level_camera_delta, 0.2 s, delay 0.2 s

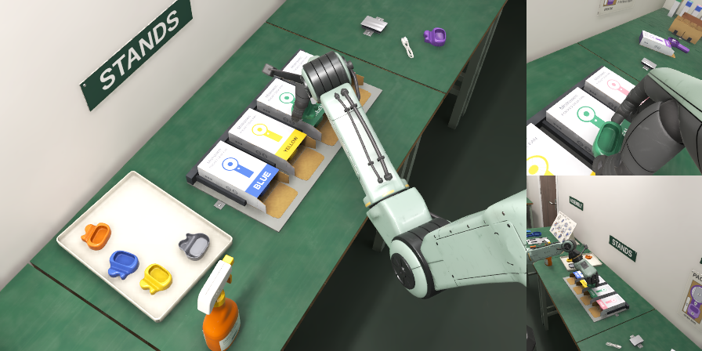R 58 912 869, -24 96 11, 37 -1 93, 33, tips 20 19 148, 20 89 150, 8 54 76, -14 51 67. Base. Camera 1008, -2 80 60, 100 3 0

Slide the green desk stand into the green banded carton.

R536518520500522499485t500516497i502484497m500500500r500500500
